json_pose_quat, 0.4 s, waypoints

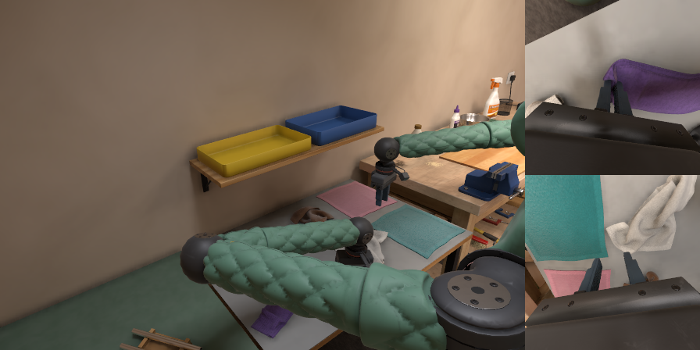R 650 -321 170, 0 0 -100, -17 99 0, 40. L 534 -28 15, 5 6 -100, 56 83 7, 8. Camera -49 678 856, 75 -50 -43, -57 -82 -6
{"right": {"position": [0.650, -0.321, 0.170], "rotation": [0.001, 0.087, -0.996, 0.000], "gripper": 0.040}, "left": {"position": [0.534, -0.028, 0.015], "rotation": [0.015, 0.292, 0.956, 0.034], "gripper": 0.008}}

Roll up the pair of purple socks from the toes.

{"right": {"rotation": [-0.001, 0.090, -0.996, -0.001]}, "left": {"position": [0.536, -0.024, 0.013], "rotation": [0.016, 0.292, 0.956, 0.039], "gripper": 0.003}}
